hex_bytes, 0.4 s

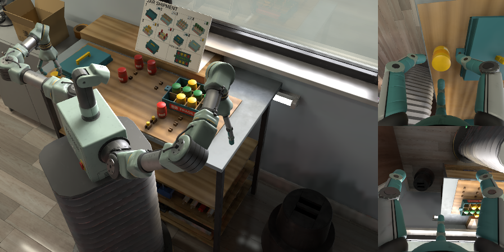R 80 1065 1027, 0 100 0, -53 0 85, 142, tips 0 -82 147, 71 41 147, -71 41 147. L -742 1353 1732, 0 100 0, 10 0 99, 69, tips 0 43 146, 37 -21 146, -37 -21 146. Base. Camera 2340, -2 72 70, 100 2 0

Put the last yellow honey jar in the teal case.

8008008008008008000008008008008008008008008008007EA7F990C800800800B3480075480277885380289A851801800800800
